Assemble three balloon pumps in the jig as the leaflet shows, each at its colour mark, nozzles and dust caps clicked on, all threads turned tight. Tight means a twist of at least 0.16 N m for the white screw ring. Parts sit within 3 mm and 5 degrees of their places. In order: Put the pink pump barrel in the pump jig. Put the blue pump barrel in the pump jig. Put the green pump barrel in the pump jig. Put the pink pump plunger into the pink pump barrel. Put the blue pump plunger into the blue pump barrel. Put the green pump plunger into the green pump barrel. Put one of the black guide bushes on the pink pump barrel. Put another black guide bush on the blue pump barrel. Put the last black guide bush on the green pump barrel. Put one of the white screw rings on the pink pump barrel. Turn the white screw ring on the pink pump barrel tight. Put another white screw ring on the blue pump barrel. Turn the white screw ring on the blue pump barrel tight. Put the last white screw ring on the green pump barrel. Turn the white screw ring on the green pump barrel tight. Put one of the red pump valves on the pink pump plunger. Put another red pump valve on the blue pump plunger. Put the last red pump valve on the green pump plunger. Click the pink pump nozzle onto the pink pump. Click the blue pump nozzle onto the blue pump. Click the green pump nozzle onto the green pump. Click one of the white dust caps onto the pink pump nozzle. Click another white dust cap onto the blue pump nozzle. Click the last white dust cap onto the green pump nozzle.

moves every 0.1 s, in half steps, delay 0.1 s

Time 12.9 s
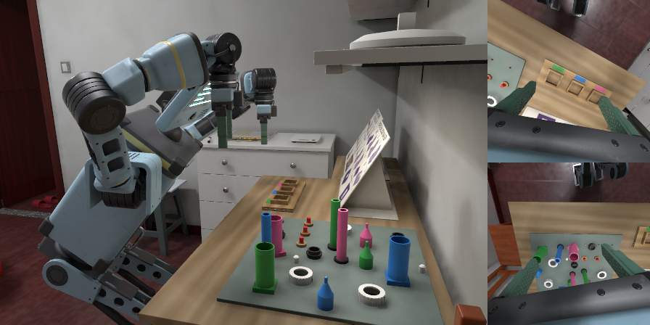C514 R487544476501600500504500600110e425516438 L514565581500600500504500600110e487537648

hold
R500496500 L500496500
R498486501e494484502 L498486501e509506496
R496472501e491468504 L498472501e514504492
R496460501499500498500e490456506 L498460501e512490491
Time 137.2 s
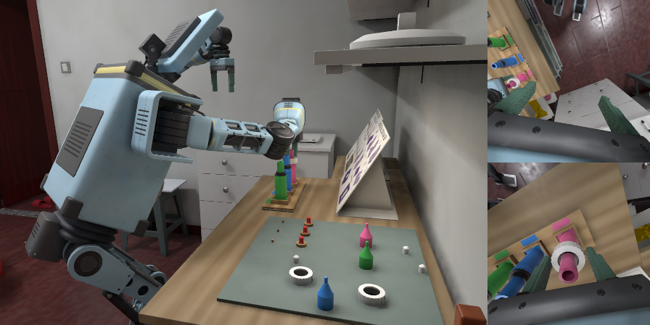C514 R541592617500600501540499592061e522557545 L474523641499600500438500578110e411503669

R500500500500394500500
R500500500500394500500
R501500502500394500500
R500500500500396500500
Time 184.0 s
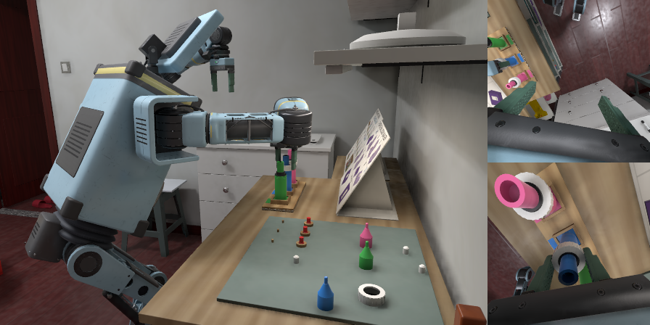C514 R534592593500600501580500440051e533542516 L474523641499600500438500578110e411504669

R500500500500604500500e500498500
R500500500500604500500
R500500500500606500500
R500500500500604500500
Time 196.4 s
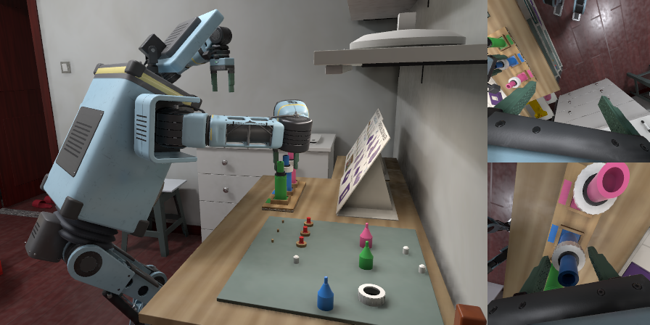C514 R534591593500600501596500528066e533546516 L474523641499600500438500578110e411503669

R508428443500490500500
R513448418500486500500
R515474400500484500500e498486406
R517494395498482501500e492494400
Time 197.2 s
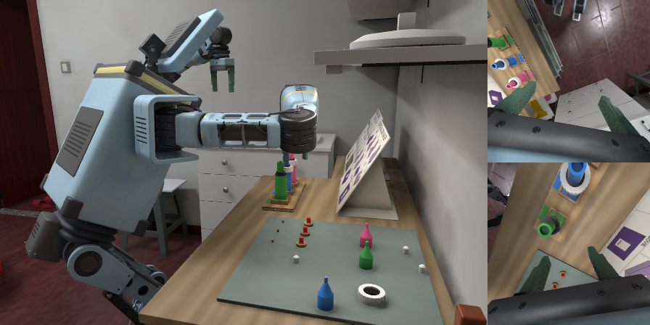C514 R540577558500600501588499548066e531540483 L474524641499600500438500579110e411503669

R515516394498482501500
R515516395498482501500
R517516395500482500500
R517518395500482500500
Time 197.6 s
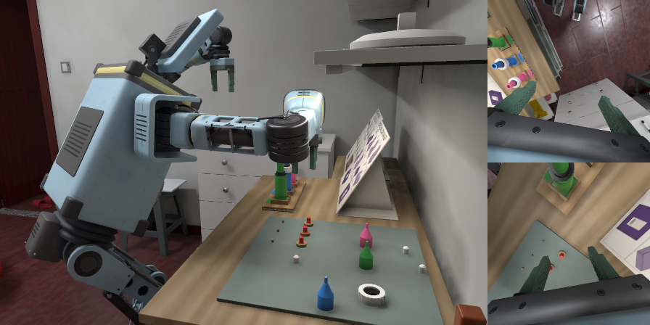C514 R544581535500600501580499560066e522541462 L474523641499600500438500578110e411503669

R515518395500482500500
R515518395500482500500
R517518395498480501500
R517518395497480499500
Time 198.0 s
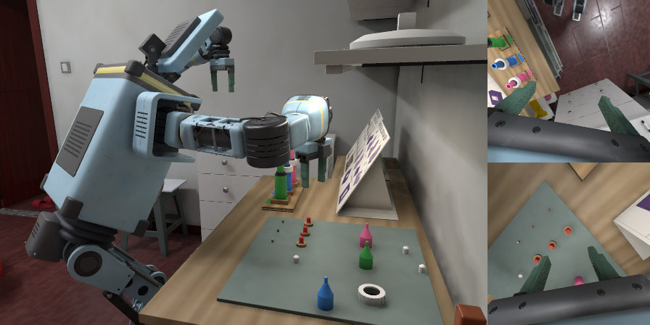C514 R548585513500600501571499570066e509538445 L474523641499600500438500578110e411503669

R515518394499482498500e442490454
R515516394500482500500e441496458
R517516395500482500500
R517518395500480500500
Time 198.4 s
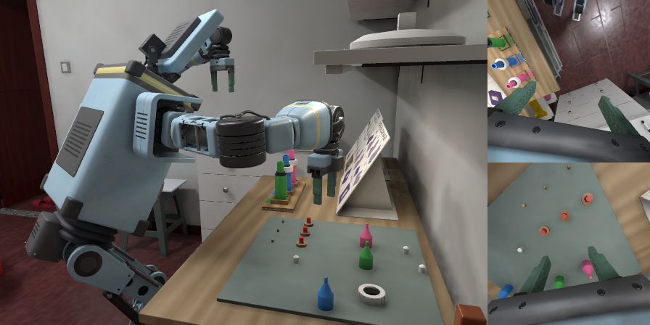C514 R552588490501600501560499580066e496536435 L474523641499600500438500578110e411503669

R515516395500480500500
R515516394498482501500
R517516393498482501500
R517516395499480498500
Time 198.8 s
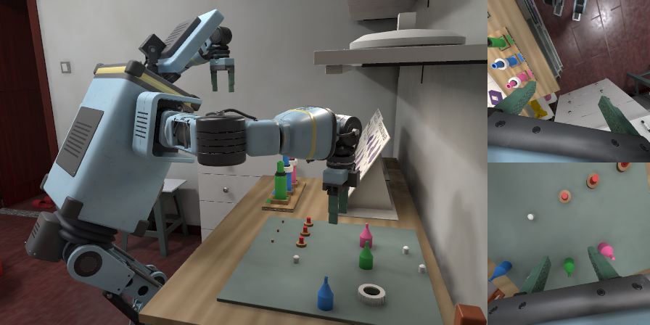C514 R556592467500600501548499587066e487534430 L474523641499600500438500578110e411503669

R518516397499480498500e484502493
R515516395500482500500e490508495
R516520397500482500500
R517532399497482499500
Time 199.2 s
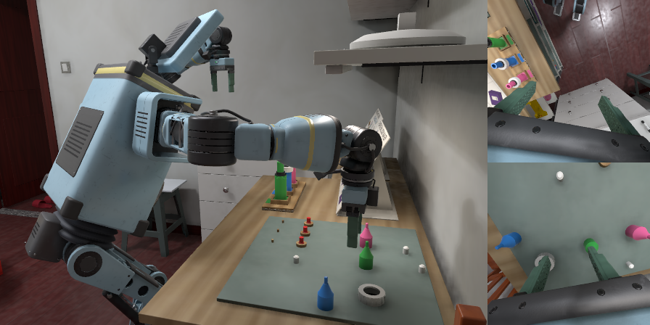C514 R560596444500600501535499593066e484534429 L474523641499600500438500578110e411503669

R515542411497484499500
R509548441500488500500
R505546468
R504530488497498499500
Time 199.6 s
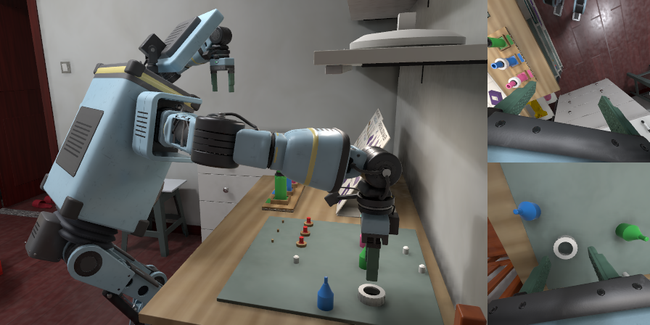C514 R563604425500600501525499597066e487535430 L474523641499600500438500579110e411503669

R501510497
hold
R500498500500500500500
hold
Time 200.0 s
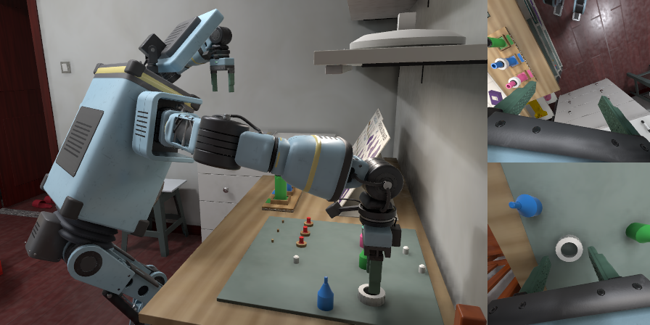C514 R564608424501600500524500597066e488536430 L474523641499600500438500578110e411503669

R501500502
hold
hold
R500522500
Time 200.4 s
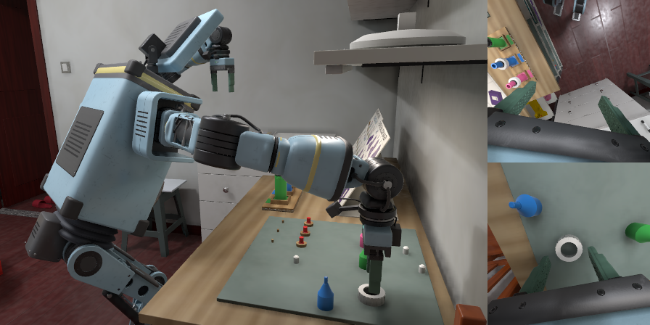C514 R564608424501600500524499597066e488536430 L474523641499600500438500578110e411503669

R501542502
R501546502
R500536500
R499518498
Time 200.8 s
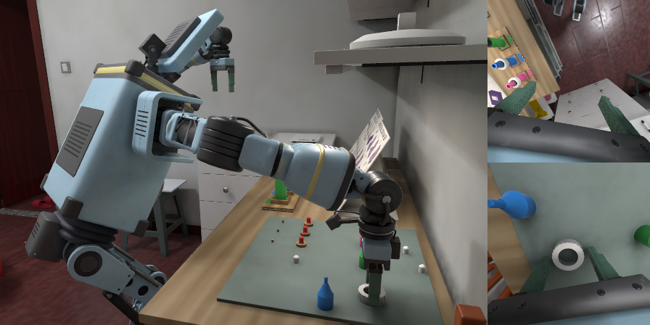C514 R564616424500600500524499597066e490537431 L474523641499600500438500579110e411503669

R498506501
hold
R500500500500500500460
R502500499500500500460
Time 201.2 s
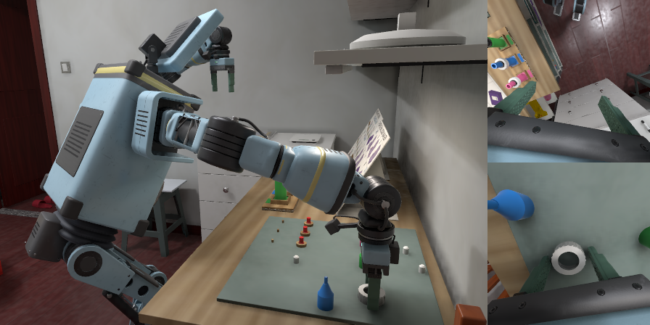C514 R564617424501600500524499597065e491537432 L474523641499600500438500579110e411503669

R500500500500500500460
R500500500500500500490
R500500500500500500490
R500500500500500500490
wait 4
R500472504
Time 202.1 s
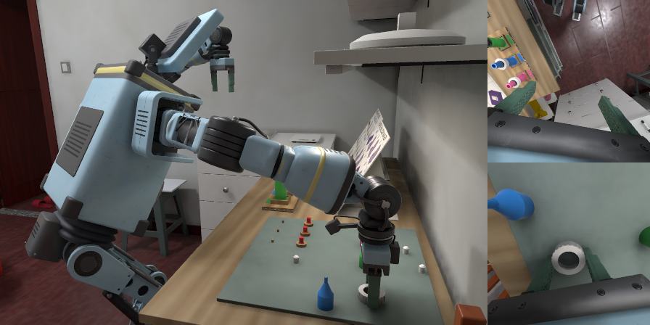C514 R564617424501600500524499597051e491537432 L474523641499600500438500578110e411503669

R497444514500498500500e479498489
R491432538
R486434563500496500500
R480446583500496500500
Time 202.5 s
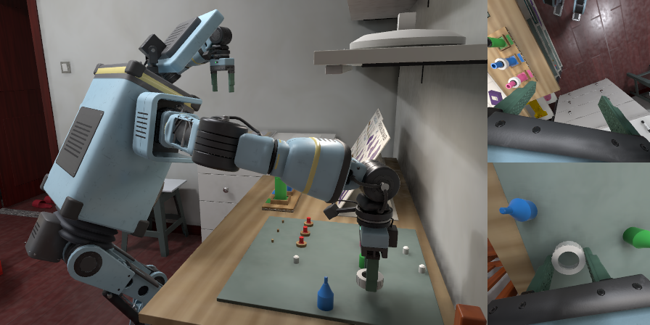C514 R563608428501600500523499597051e487536430 L474523641499600500438500578110e411504669

R478462594501496502500
R479474600503494501500
R477478601503494501500e497502499
R477480601501494502500e505504502
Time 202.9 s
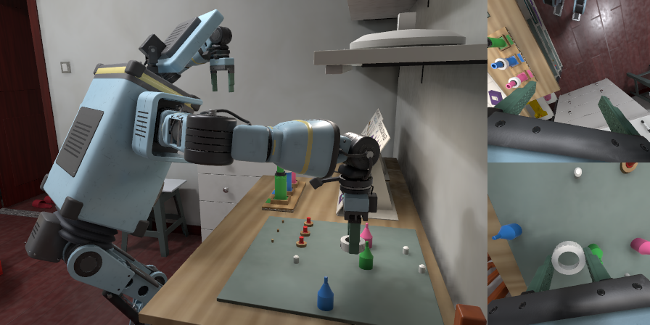C514 R558598447501600500519500598051e483533428 L474523641499600500438500578110e411503669

R477480603e515506505
R477480603500496500500
R477478603502494499500
R475480602501494502500
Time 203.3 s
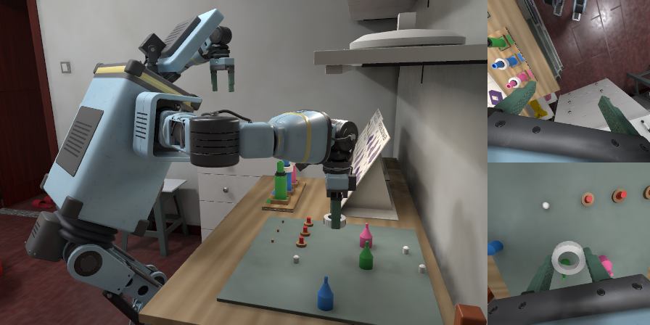C514 R552593469501600500516500599051e486534429 L474523641500600500438500579110e411503669

R477478601501494502500
R477480601501494502500
R477480601500494500500
R479480600500494500500
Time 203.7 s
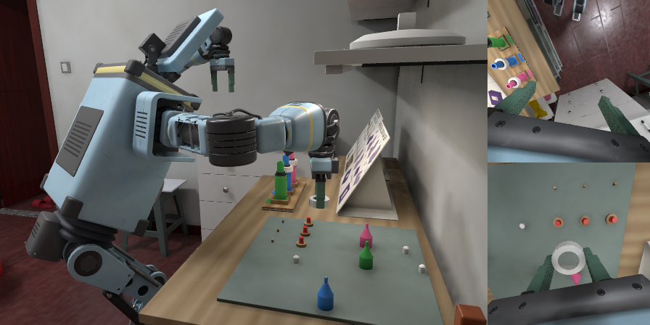C514 R547589491500600500511500599051e494535434 L474523641499600500438500579110e411503669

R479478600
R477478601502496499500
R477480601502494499500
R477480601501494502500
